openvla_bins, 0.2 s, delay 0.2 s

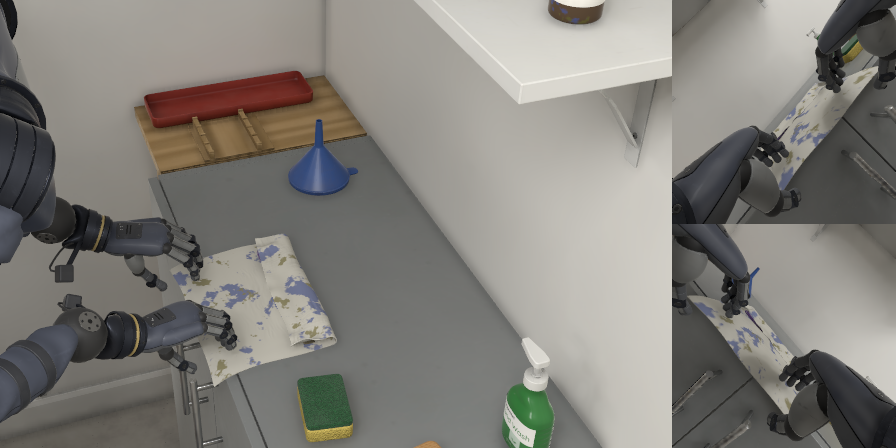R -196 189 1501, 42 61 67, 69 -69 20, 46, tips 15 17 124, 21 77 125, 4 77 125, -13 77 122, -28 80 109. L -258 88 1638, 43 62 66, -90 35 26, 46, tips 15 -16 125, 21 -77 125, 4 -77 125, -13 -78 122, -28 -79 109. Base. Camera 1067, 1 -80 -60

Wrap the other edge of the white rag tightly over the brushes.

136 123 128 130 129 128 122 128 128 128 128 128 128 128 128 128 128 128 128 128 128 128 136 123 128 128 129 128 121 128 128 128 128 128 128 128 128 128 128 128 128 128 128 128 128 128 128
